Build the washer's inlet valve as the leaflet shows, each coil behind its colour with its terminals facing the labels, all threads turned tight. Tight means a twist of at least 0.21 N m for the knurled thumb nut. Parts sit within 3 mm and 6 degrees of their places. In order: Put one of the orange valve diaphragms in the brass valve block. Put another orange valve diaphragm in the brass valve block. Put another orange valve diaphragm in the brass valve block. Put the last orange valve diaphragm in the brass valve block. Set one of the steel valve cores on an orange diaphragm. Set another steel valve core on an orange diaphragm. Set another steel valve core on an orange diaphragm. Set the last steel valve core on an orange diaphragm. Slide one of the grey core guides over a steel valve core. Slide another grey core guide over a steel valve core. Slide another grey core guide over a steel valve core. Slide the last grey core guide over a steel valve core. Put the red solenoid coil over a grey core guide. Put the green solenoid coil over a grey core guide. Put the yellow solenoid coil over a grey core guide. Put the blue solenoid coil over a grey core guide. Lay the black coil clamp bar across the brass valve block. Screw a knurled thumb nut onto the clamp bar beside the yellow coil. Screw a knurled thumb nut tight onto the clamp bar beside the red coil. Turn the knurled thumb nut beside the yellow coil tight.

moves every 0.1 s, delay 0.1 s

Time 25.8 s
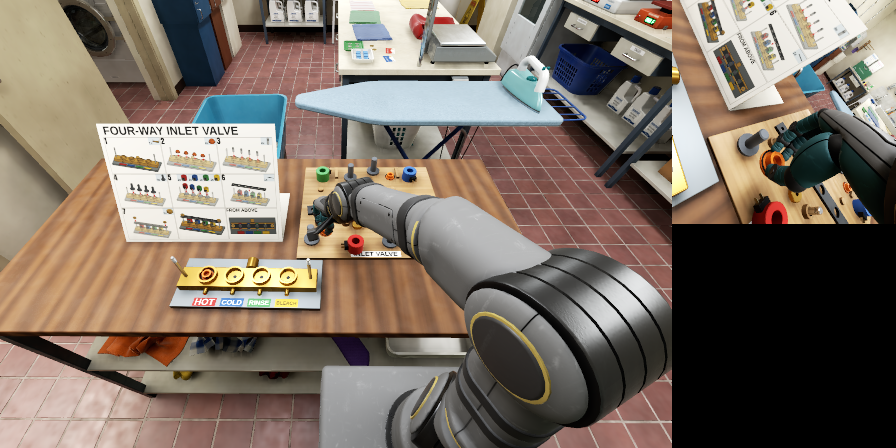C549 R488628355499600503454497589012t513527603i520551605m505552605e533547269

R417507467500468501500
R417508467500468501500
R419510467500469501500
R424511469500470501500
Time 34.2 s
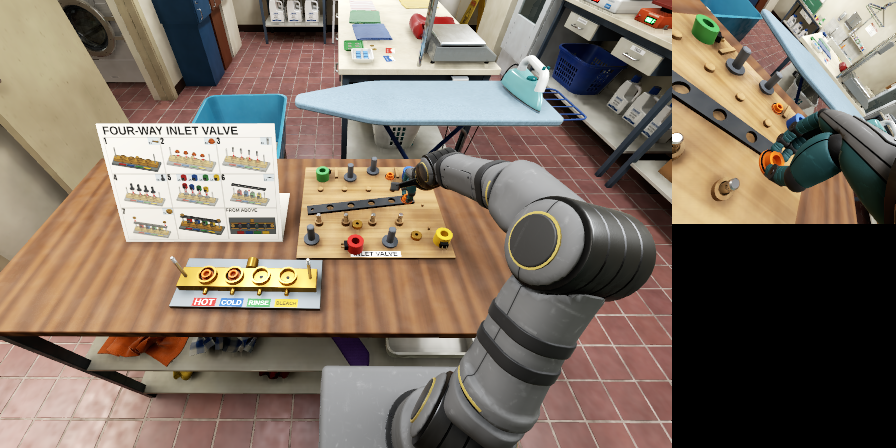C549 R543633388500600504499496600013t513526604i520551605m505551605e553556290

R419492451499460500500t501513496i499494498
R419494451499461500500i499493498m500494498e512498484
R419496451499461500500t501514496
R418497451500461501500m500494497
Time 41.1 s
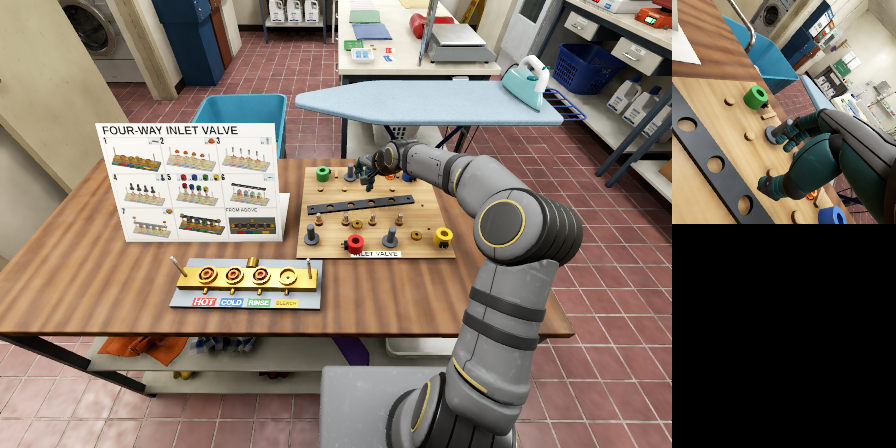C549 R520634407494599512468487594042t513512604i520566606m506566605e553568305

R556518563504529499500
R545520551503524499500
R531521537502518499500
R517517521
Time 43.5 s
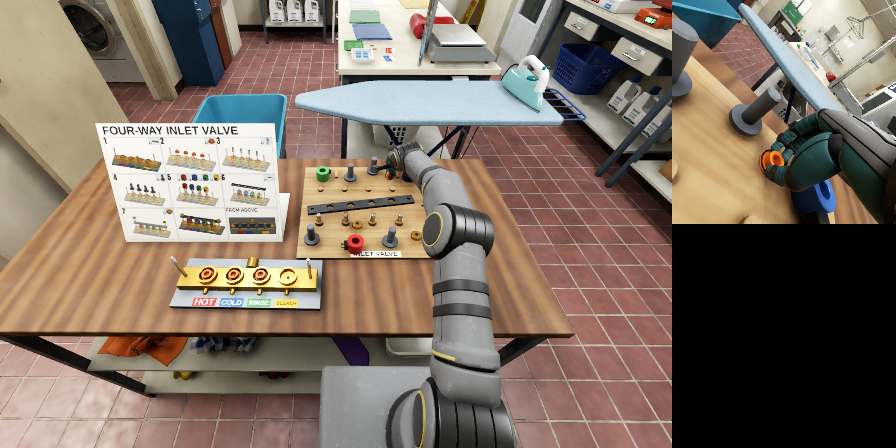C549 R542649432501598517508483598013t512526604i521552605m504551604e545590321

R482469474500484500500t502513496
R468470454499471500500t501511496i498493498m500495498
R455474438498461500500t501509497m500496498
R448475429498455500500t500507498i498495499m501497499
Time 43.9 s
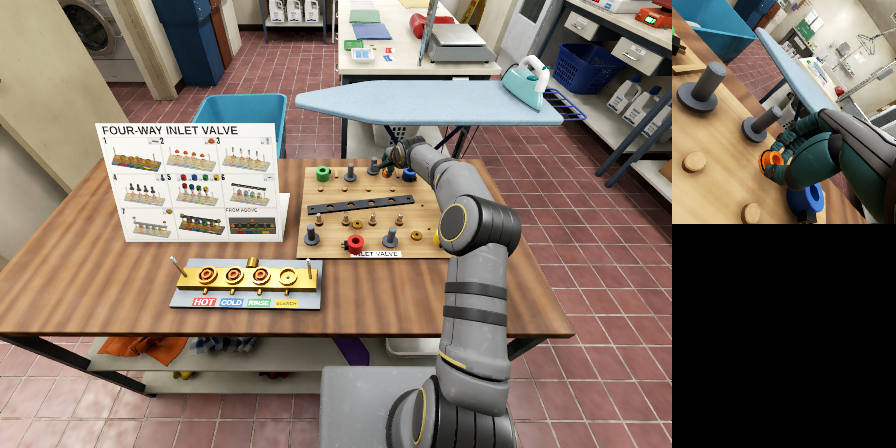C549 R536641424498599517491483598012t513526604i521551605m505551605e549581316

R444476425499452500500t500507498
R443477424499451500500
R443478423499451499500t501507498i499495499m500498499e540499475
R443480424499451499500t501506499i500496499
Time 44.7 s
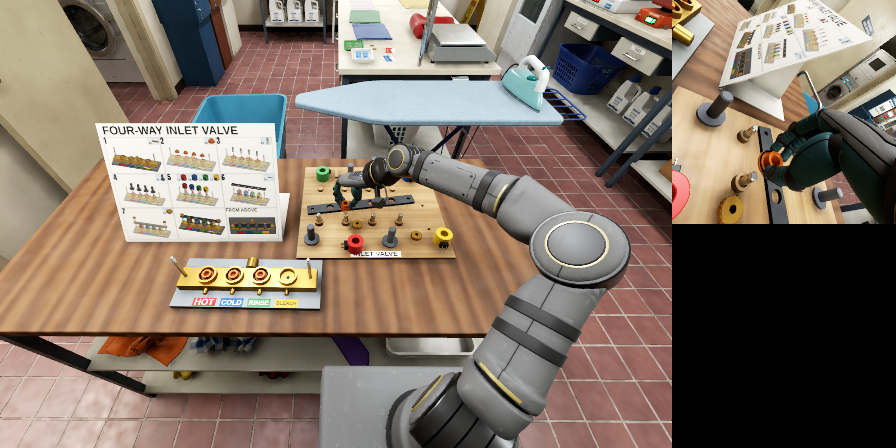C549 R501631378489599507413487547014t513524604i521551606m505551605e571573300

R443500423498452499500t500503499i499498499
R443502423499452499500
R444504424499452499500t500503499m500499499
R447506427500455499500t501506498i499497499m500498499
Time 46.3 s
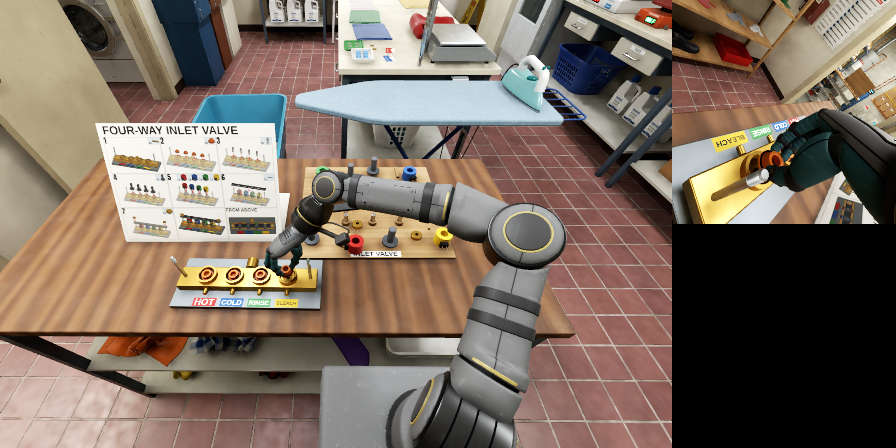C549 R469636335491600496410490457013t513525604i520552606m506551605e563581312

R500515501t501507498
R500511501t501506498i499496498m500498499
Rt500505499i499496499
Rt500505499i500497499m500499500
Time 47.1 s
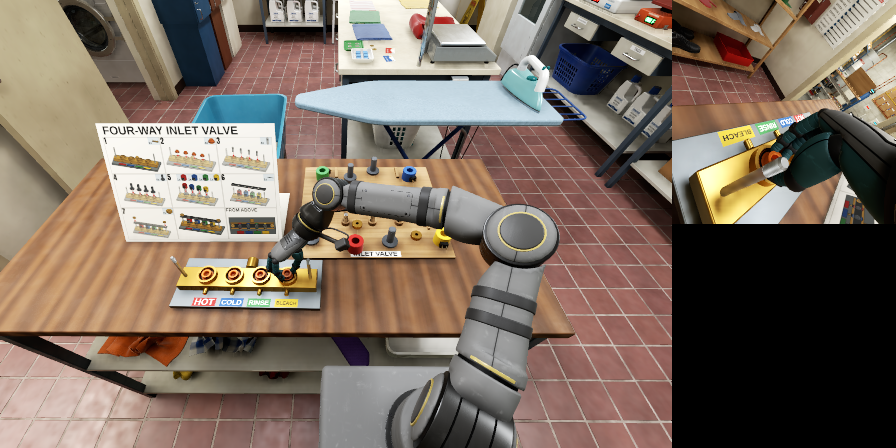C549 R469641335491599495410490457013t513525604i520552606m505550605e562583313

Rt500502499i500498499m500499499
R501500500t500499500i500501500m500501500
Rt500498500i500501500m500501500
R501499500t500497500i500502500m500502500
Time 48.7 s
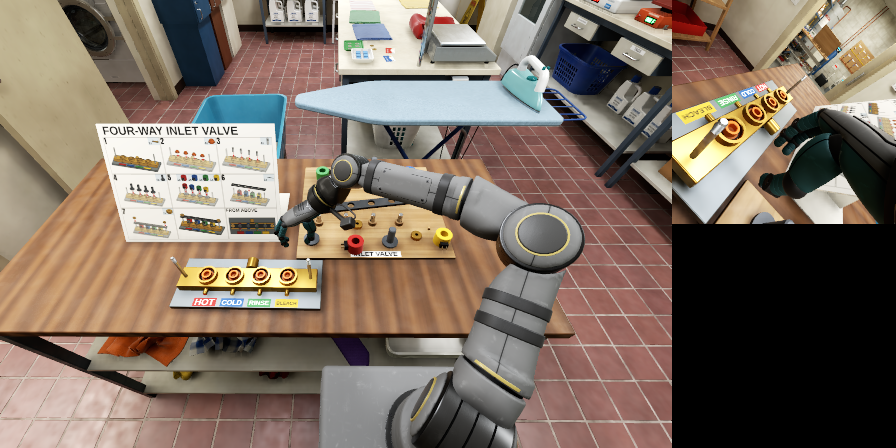C549 R475631354490600498401490495034t513515604i520562606m505562605e565578309

R525508573502546500500
R524517568502543500500
R519523554502535500500
R514524538502526500500
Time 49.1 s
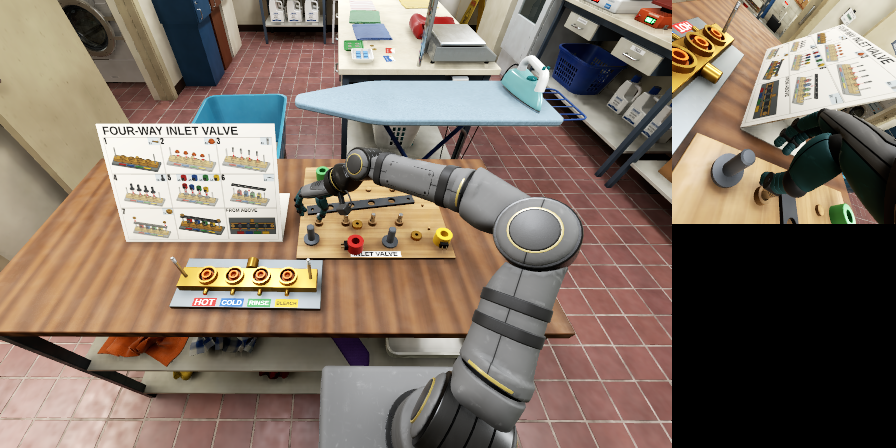C549 R483634375491600503409491541032t513517604i520562606m505562605e562573307

R508518522
R504511510501508500500
hold
hold
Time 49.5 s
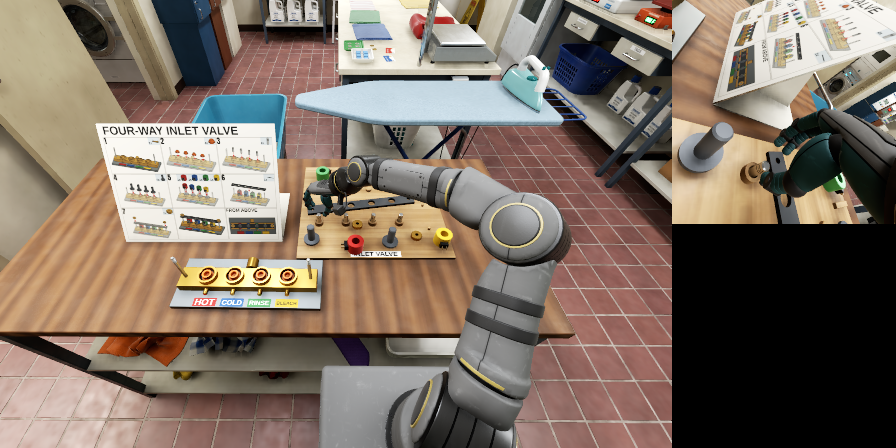C549 R486639383492599506418490556032t513517604i520562606m505562605e558572308

R500500500500500500500
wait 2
R501506498t500501500i500496499m500498500
R501512496500499501500t500504500i500493499m500495500
R502516496
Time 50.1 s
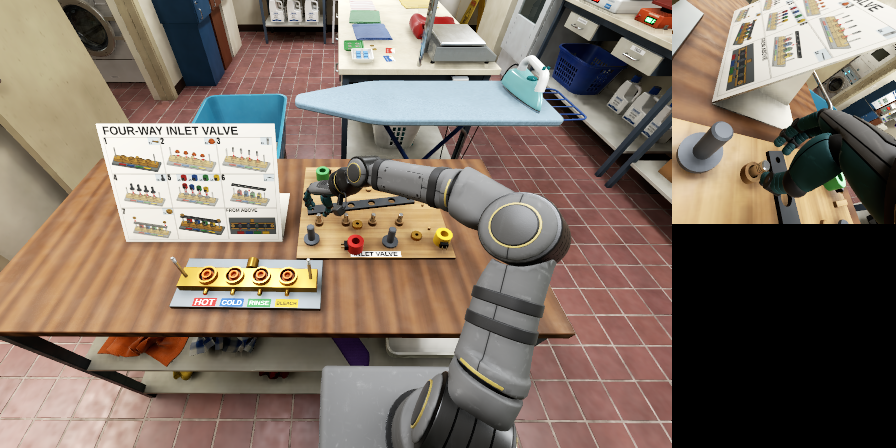C549 R485640383492599506418490557032t513517604i520562606m505561605e557572308

R501516498i500496500m500495500
R501511499t499503500i500496500m500495500
Rt499503500
Rt500503500i500496500m500495500
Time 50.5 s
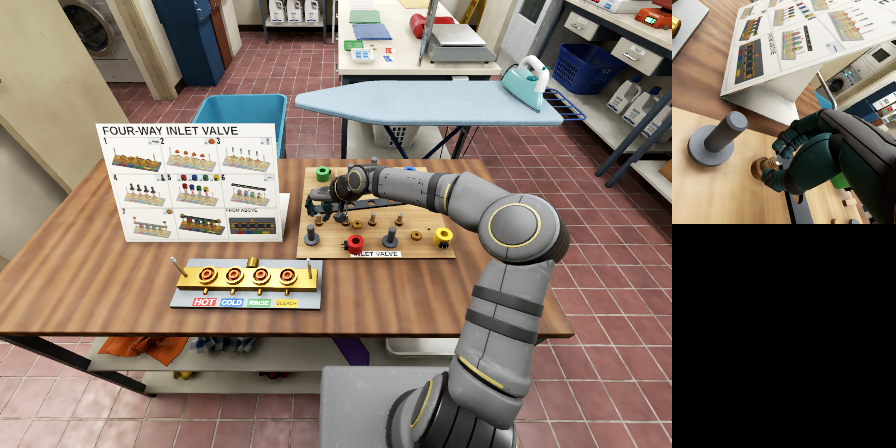C549 R486644382491599506418489556022t513520604i520555605m505555605e558574309

Rt500504500i500496500m500495500
Rt500504500i500496500m500495500
Rt500504500i500496500
Rt500504500
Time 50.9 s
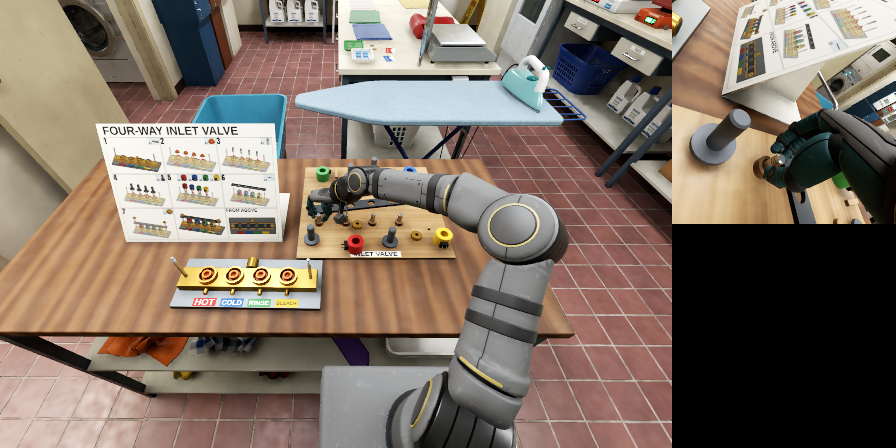C549 R486645382491599506418489556013t513524604i520550605m505550605e558574309

R500498500t500504500
R500487500t500504500
R498474498t500501500
R488460491500496500500t500504499i499498500m500497499
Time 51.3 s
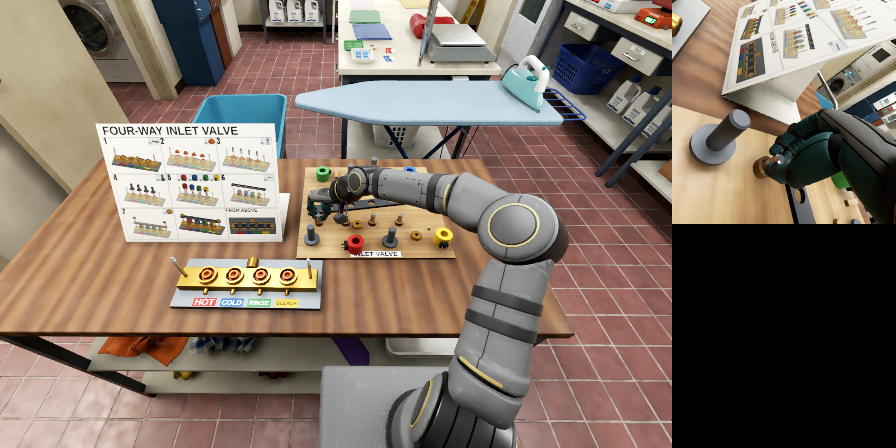C549 R486644382491599506418489556007t513528604i520548605m505549605e558574309

R475451481500493500500t501507498i499496499m500495498
R460448470500488500500t501509497
R448451461500486500500t501510497i499495498m500494498
R439465454500484500500
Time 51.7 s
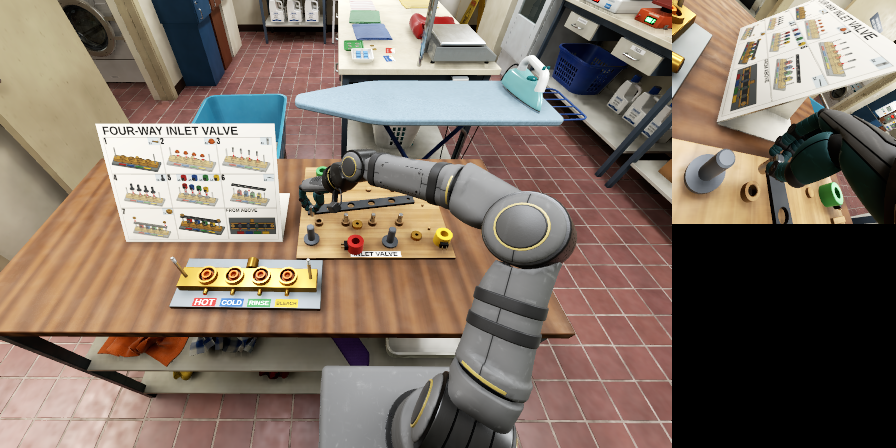C549 R480631378491599506415489551005t513529604i520547605m505547605e556569305

R433480450500484500500t500509497
R430494447500483500500e472498506
R429502446500483500500
R429506445500483500500
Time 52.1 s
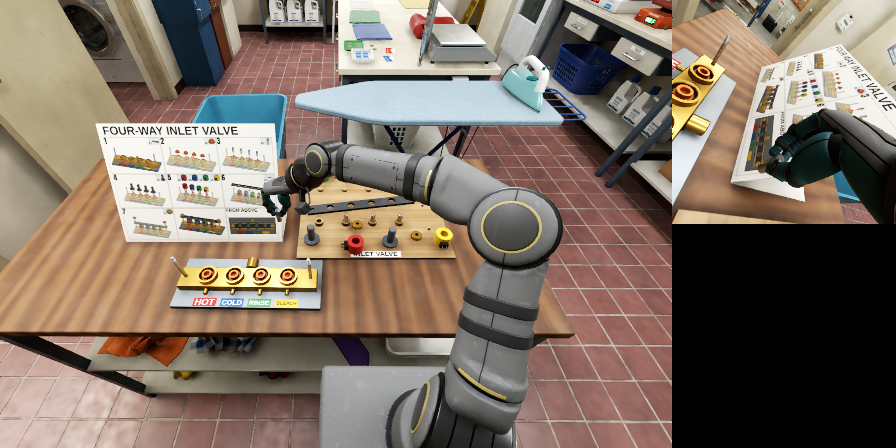C549 R460623364490599504408489537004t513530604i520546605m505547605e549565304

R429509446500484500500
R430511447500484500500
R434512450499485501500
R447515460499488501500
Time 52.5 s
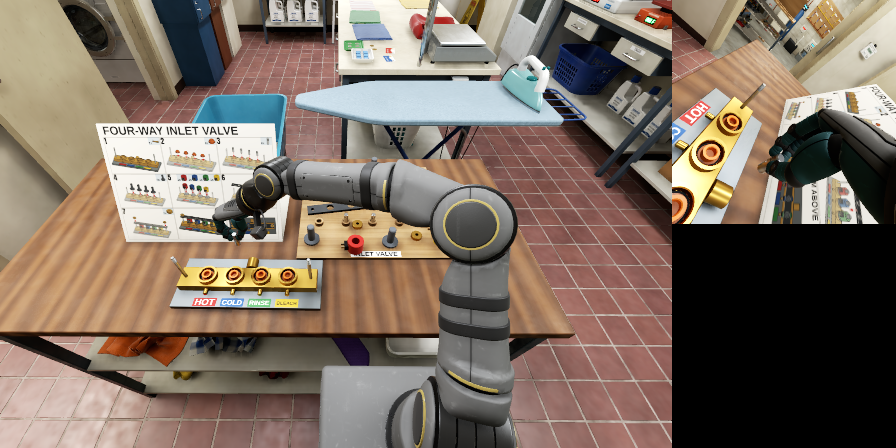C549 R438625347490599502403490520004t513530604i520546605m505547605e537567307

R463517471500491501500
R479514483
hold
hold
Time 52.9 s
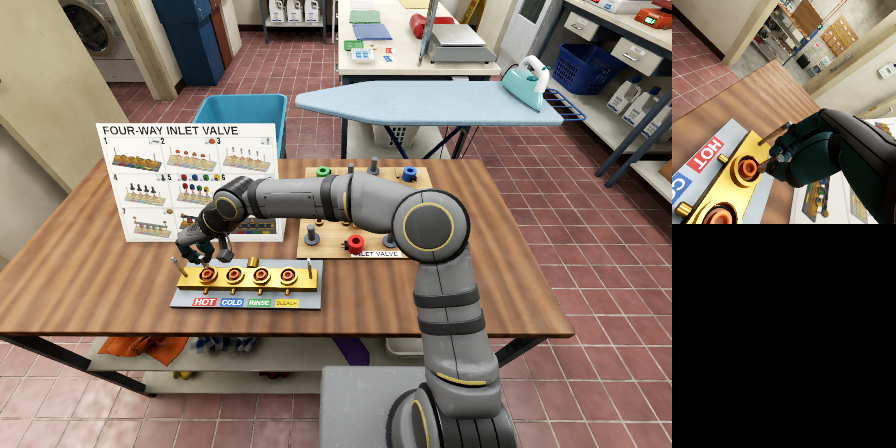C549 R424630336490599501401490509004t513530604i520546605m505547605e527570309

hold
hold
R502502501499500501500
R503505501
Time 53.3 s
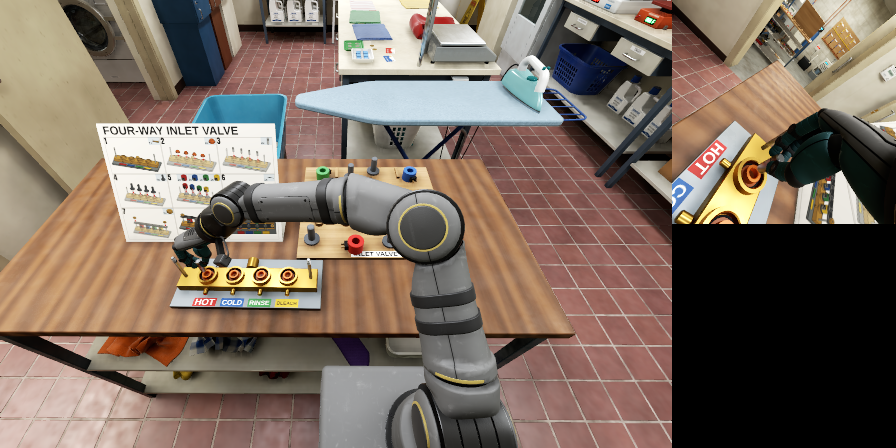C549 R423631336489599501401489508004t513530604i520546605m505547605e526570310

R503508501
R502510501
R501512500
R501514500
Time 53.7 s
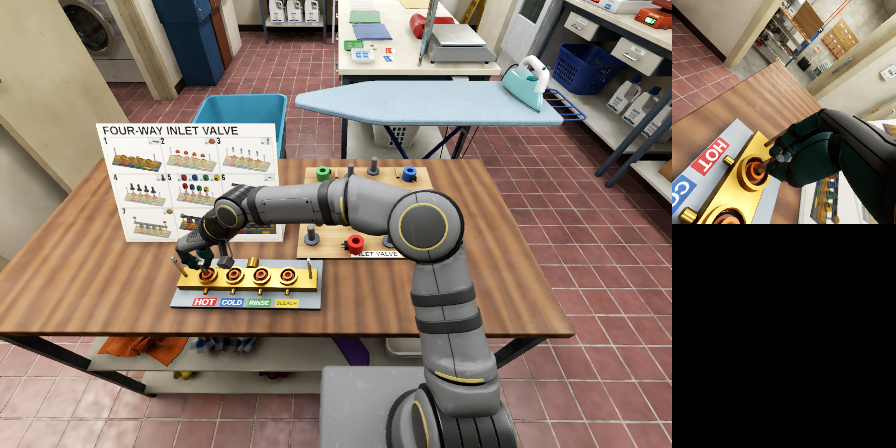C549 R423634336489599500401489508004t513530604i520546605m505547605e527571310

R501511500
hold
hold
hold
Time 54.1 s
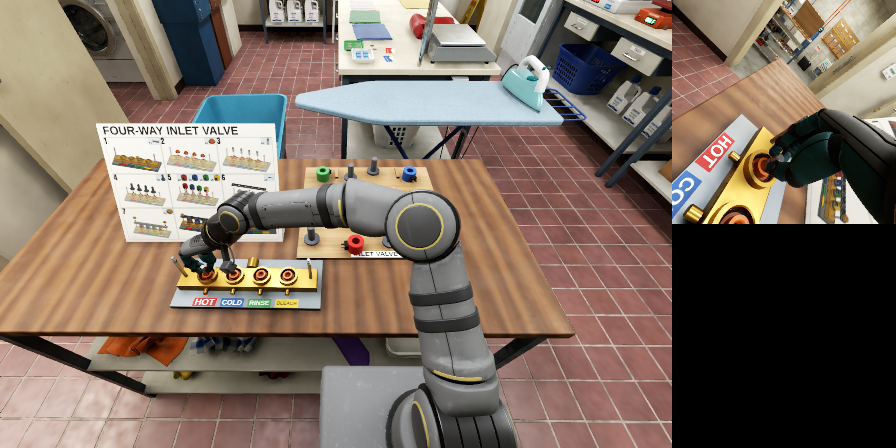C549 R423637336489599500401489508004t513530604i520546605m505547605e526572311

Rt499509497i499497499m499494497
hold
Rt499507498m500495498
Rt500502500i500499500m500499500
R501499500t501499500i500501500m501501500
Rt501499500m500501500
R501499500t500498500i500502500m500502500
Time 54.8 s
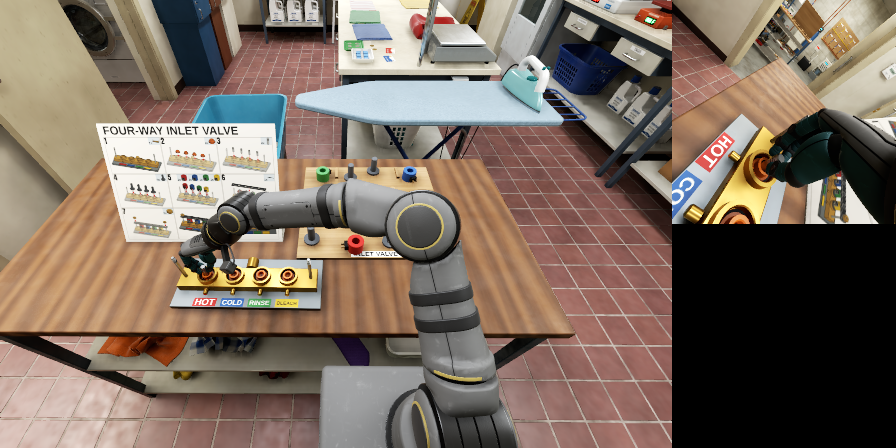C549 R423637336489599500401489508006t513529604i520547605m505548606e526572311

Rt500498500i500503500m500503500
R501497501t500494500i500507500m500508500
R502488501t500489500i500512500m500513500
R507477504500503500500t500491500i500511500m500511500
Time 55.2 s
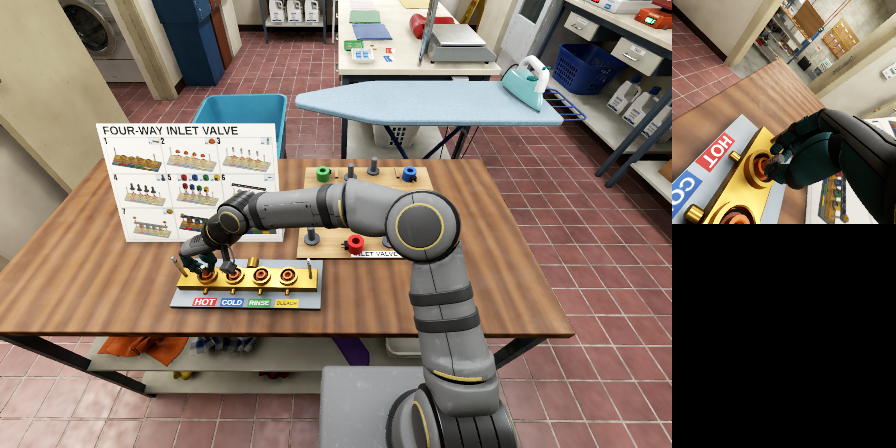C549 R424637336489599500401489508012t513526604i520550605m505551606e526572311

R523472513500512500500m500506500
R542474523500523500500
R559481533500533500500
R570488539500538500500
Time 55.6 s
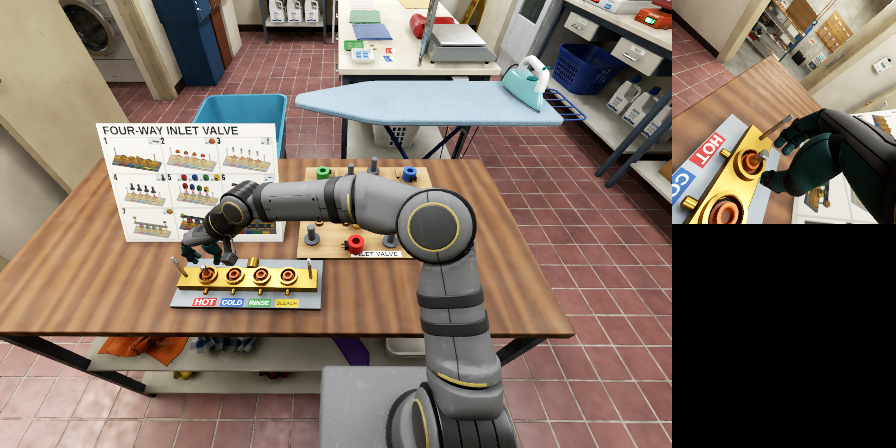C549 R428630339489599501402489517031t513518604i520561605m505561606e530567307

R574493542500541500500
R576497544500542499500
R577499544500542499500
R577500543500541499500
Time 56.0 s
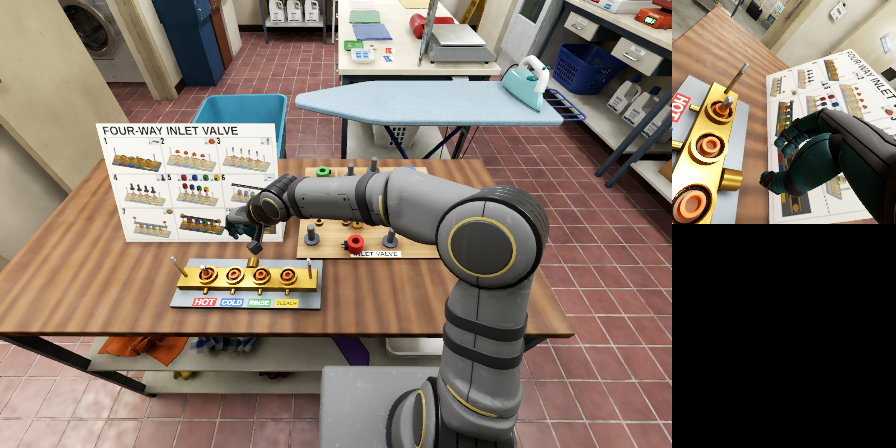C549 R449627351490599506417489555031t513517604i520561605m505561606e536555293

R577501544500541500500
R576503544500541500500
R575509543500542500500
R574514542500542499500
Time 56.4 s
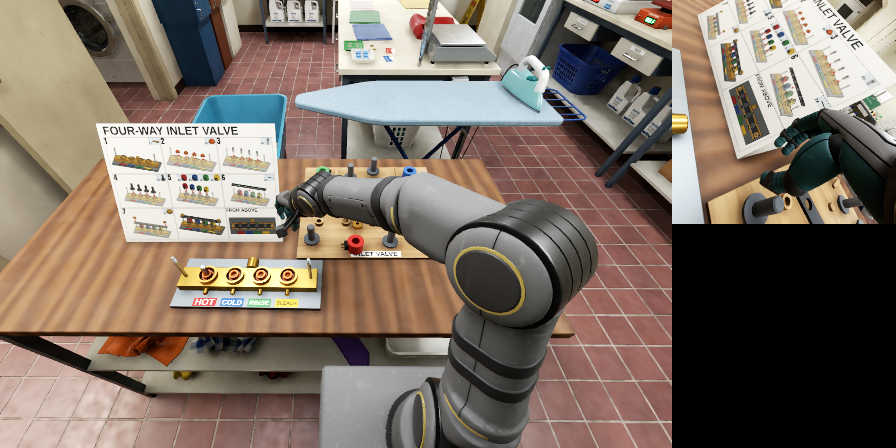C549 R473628364493599509448489585031t513517604i520561605m505561606e534551283

R572519541500541499500e492505512
R567522539500538499500
R553524532500530499500
R537524523501522499500
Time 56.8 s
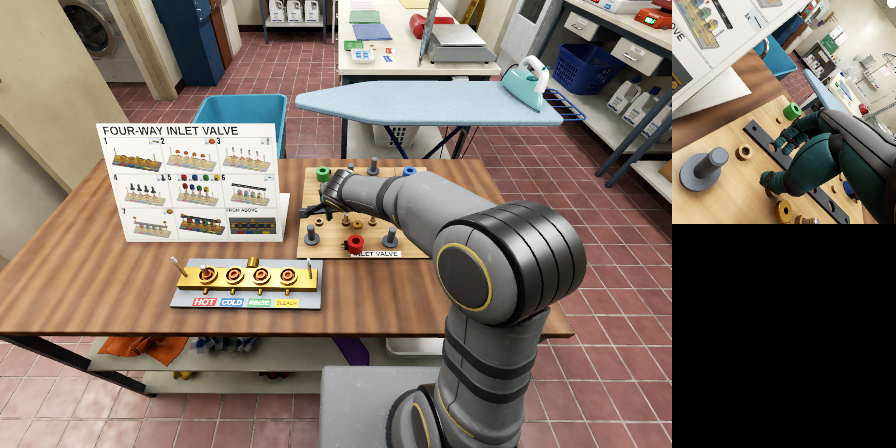C549 R495633376497599510488490599031t513517604i520561605m505561606e532551284

R521518513
R510511506
R504504502500502499500
hold
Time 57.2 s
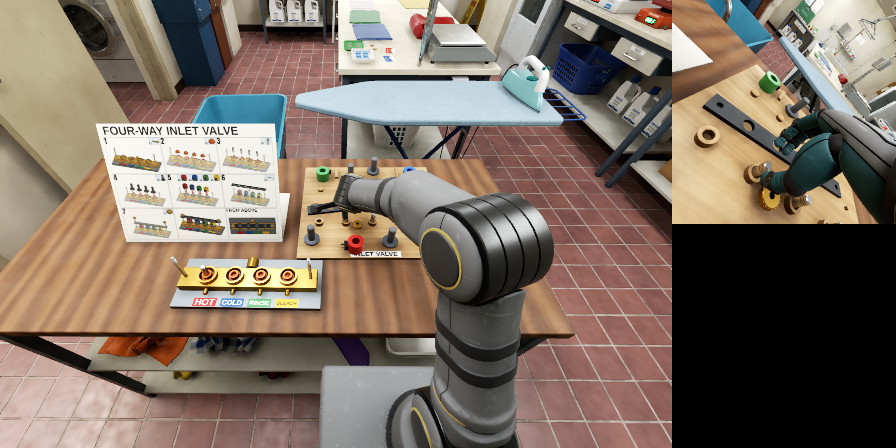C549 R504639382500599510507490599031t513517604i520561605m505561606e530554289

hold
hold
R500506500t500503500i500498500m500496499
R500512500t500505500i500496500m500494499
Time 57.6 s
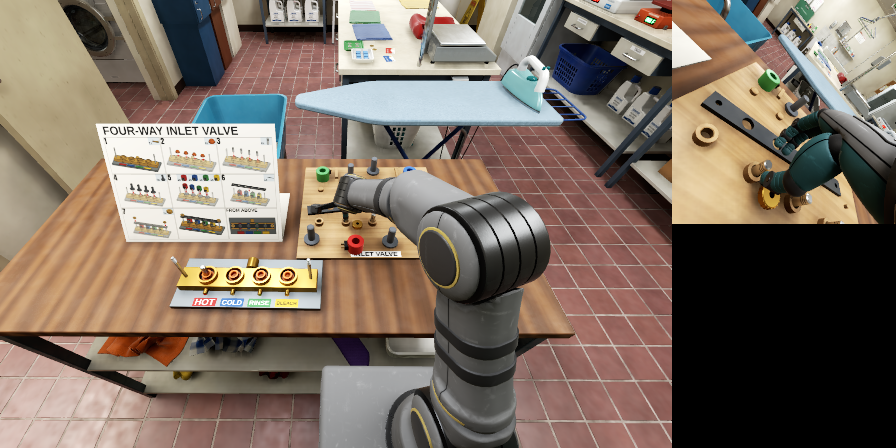C549 R504640382501599510508490599031t513517604i520561605m505561606e530554289

R500516499i500496500
R500515500t500505500i500496500m500495500
R501511500t500504500i500496500m500496500
Rt499504500i500496500m500496500
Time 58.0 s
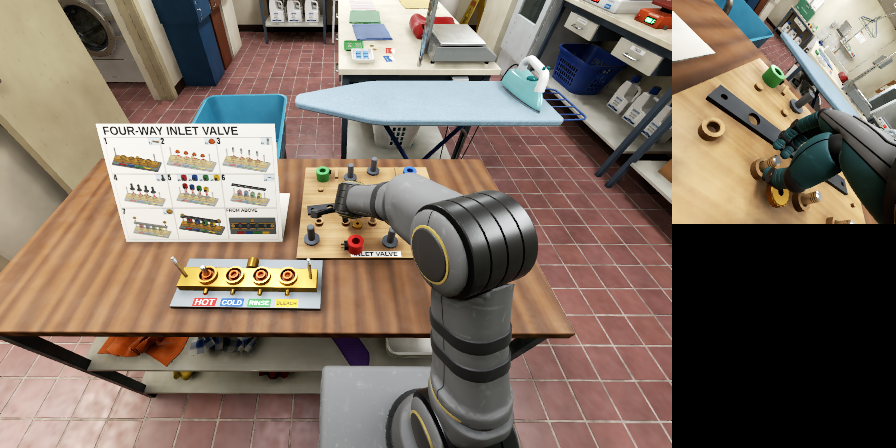C549 R504644382501599510508490599020t513523604i520557605m505555605e528555291

Rt499504500i500496500m500496500
Rt500504500i500496500m500496500
Rt500504500i500496500m500496500
Rt500504500i500496500
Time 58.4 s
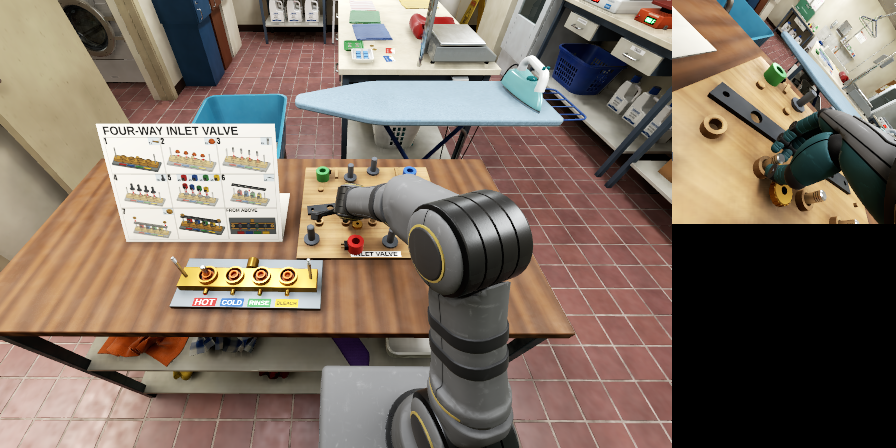C549 R504645382501599510508490599011t513527604i520552605m505550605e528555291

Rt500502500i500499500m500499500
R501497500t500505498i499498499m500498499
R501487500
R498475498500499500500t500504499m500497499
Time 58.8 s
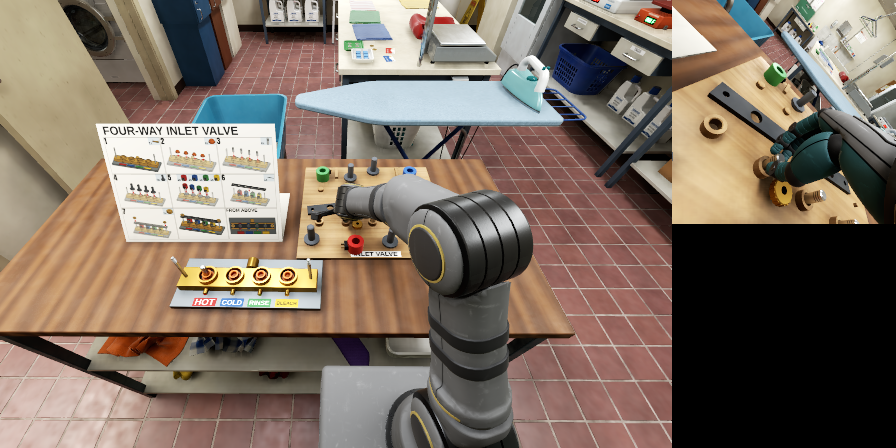C549 R504645382501599510508490599007t513530604i520549605m505549605e528555291

R485462489501491500500t500504499i500498500
R469455477500482500500t500505499m500496499
R454453466500472500500t500506498i500497499
R444455459500467500500m500496498
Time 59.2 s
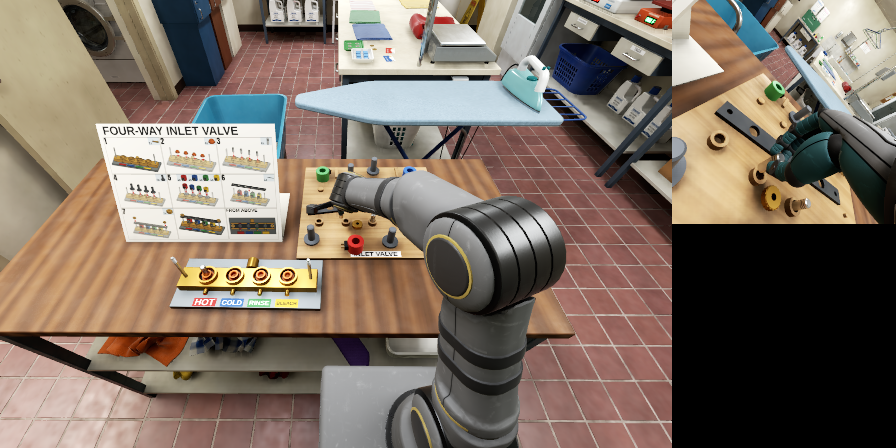C549 R499634378500599511498489599006t513530604i520549605m505548605e530552286

R436465454500463500500t500507498m500495498
R431476450500462500500t500508497
R428489448500461500500t500509497i499497499m499495498
R427498447500461500500
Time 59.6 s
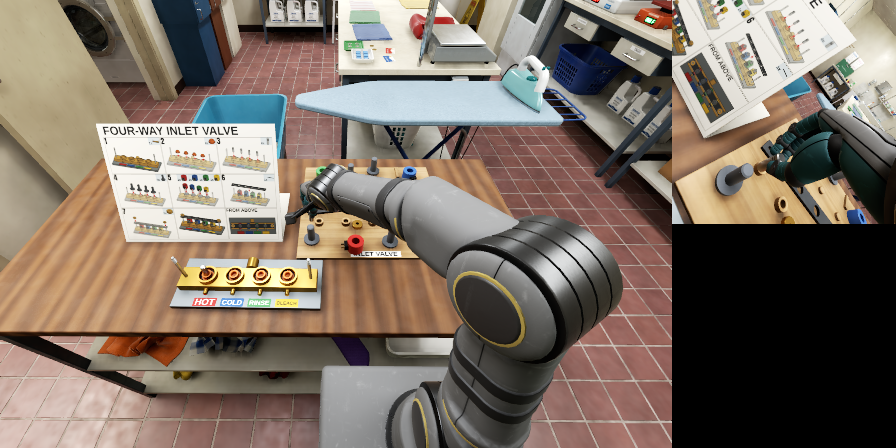C549 R480624365496599510461490592005t513530604i520548604m506548605e533549277

R426505447500461501500
R426509447500462501500
R428511448499463501500
R431512451499464501500
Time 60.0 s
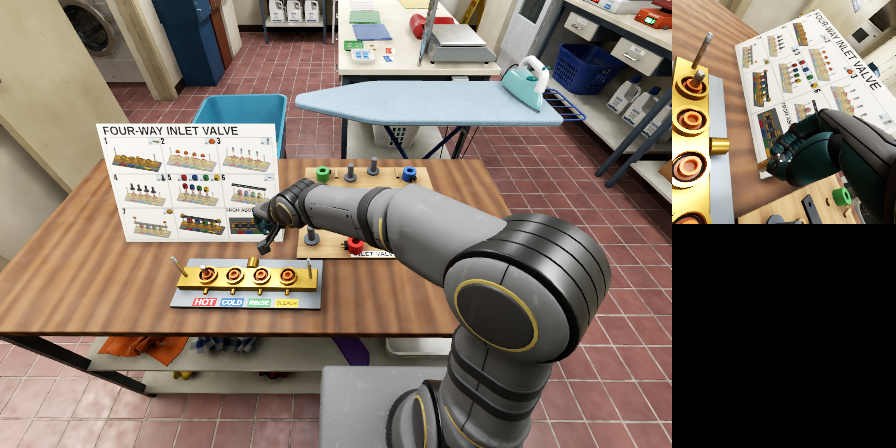C549 R457625349493599508429489569005t513531604i519548604m505548605e532549277

R445515460499471501500
R460517471499478501500
R477514483
hold
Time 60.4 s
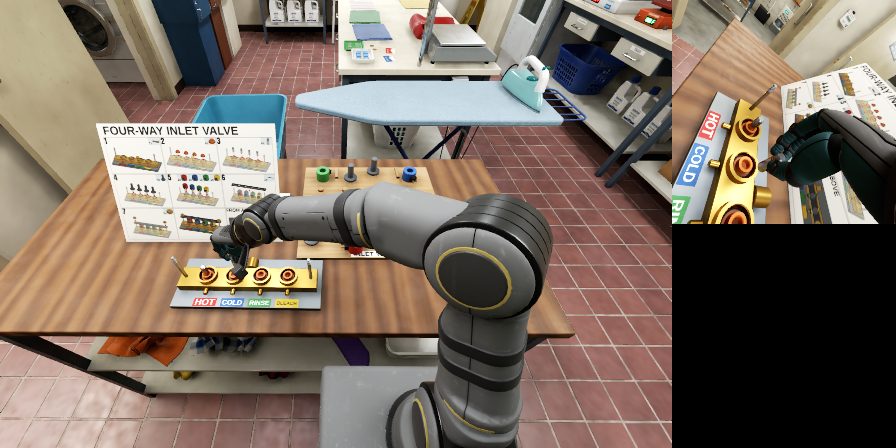C549 R441629337491599505411490545005t513531604i519548604m505548605e530552286

hold
hold
hold
R502502500503500501500
R503505500506500501500
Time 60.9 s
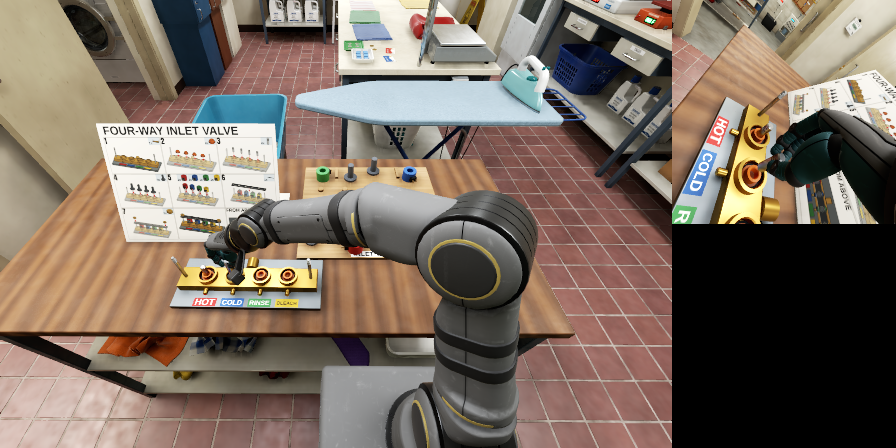C549 R439631335490599504410489542005t513531604i519548604m505548605e529554289

R503508500
R503510499
R502513500
R502516500
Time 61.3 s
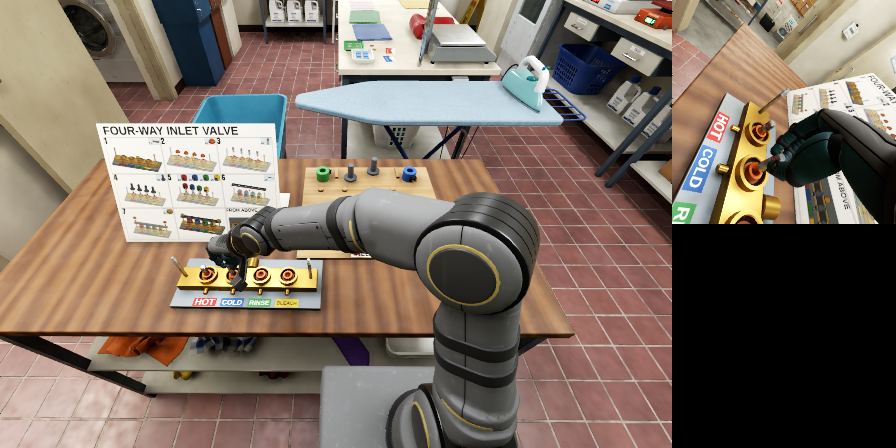C549 R439633335490599509410487541005t513531604i519548604m505548605e528553287

R501513500
Rt499508498m500494497
hold
hold
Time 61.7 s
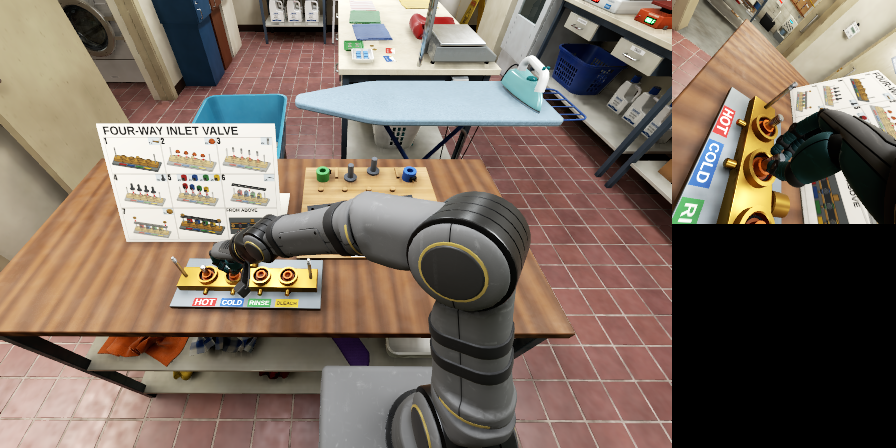C549 R439637335490599509410487541004t513531604i519548604m505548605e527554289

R501500501
hold
Rt499506498i500498500m500496498
Rt500502499i500499500m500499499
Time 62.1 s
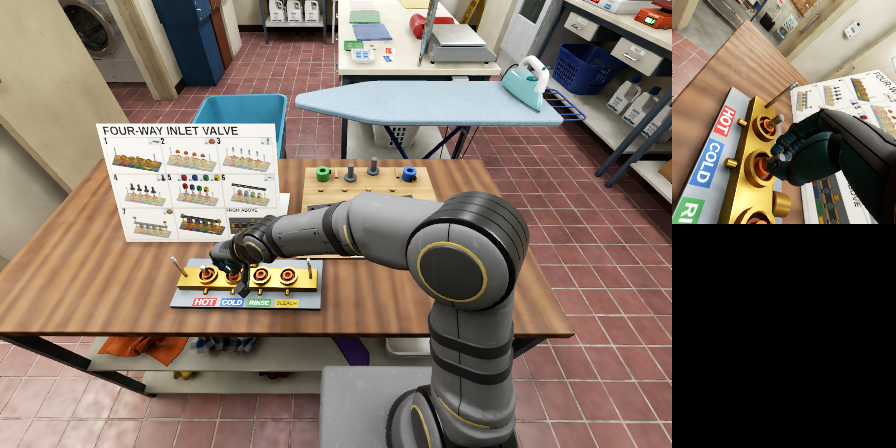C549 R439637335490599509410487541004t513531604i519548604m505548605e527554289

R501499500t500499500i500501500m500501500
Rt500498500m500501500
Rt500498500i500502500m500502500
Rt500498500i500503500m500502500
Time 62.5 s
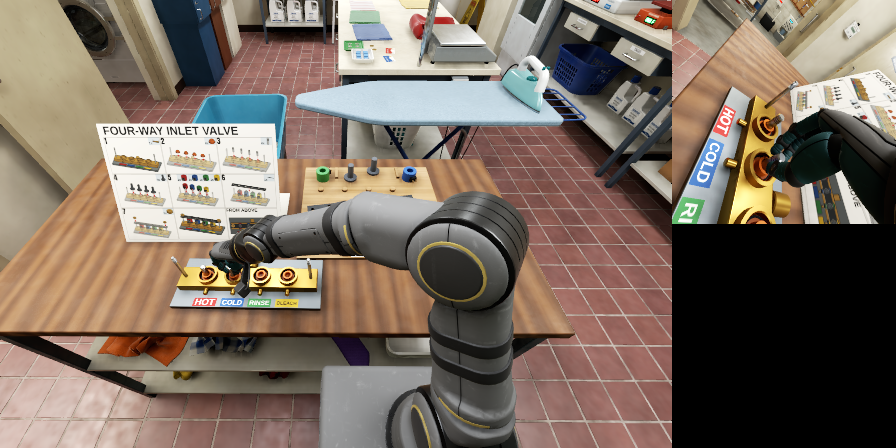C549 R439637335490599509410487541007t513529604i520549605m505549605e527554289

R501497501t500494500i500506500m500507500
R502488501t500489500i500511500m500511500
R507477504500501500500
R524473514500505500500
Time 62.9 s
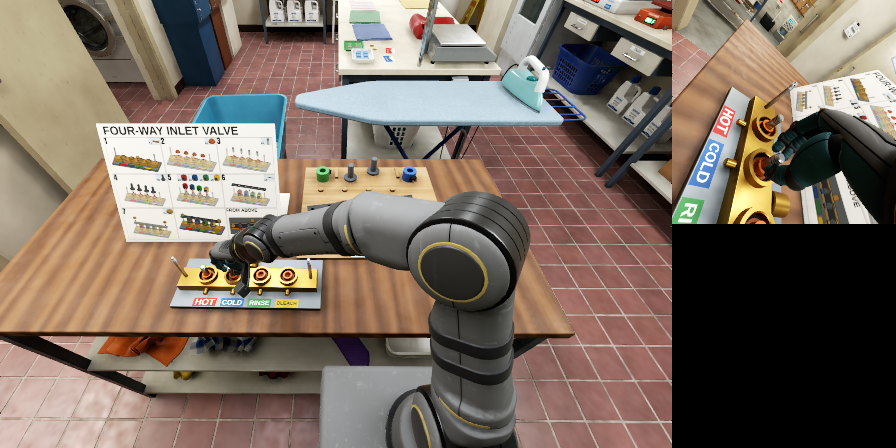C549 R439637335490599509410487541018t513524604i520555605m505555605e527554288

R544475525500510500500
R562483535499514500500
R572490540498517500500
R577495542498518500500
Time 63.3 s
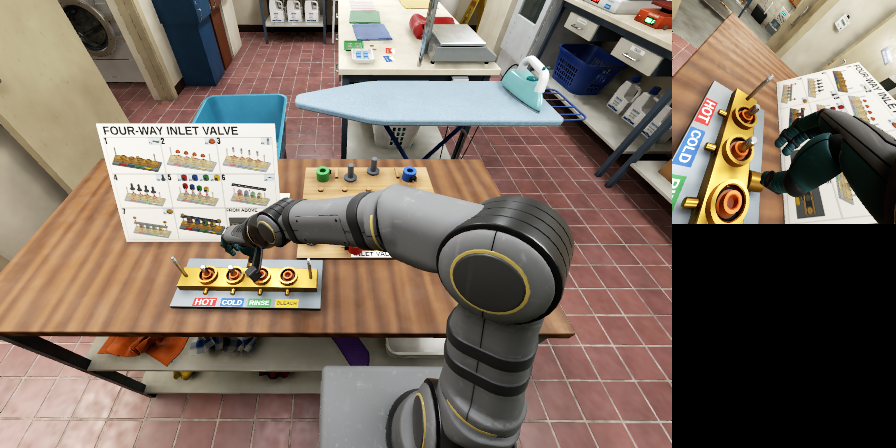C549 R449629341490599510413487548031t513518604i520561605m505561605e534551284

R579497543498518500500
R580499544499518500500
R580501544499518500500
R579505544499519500500
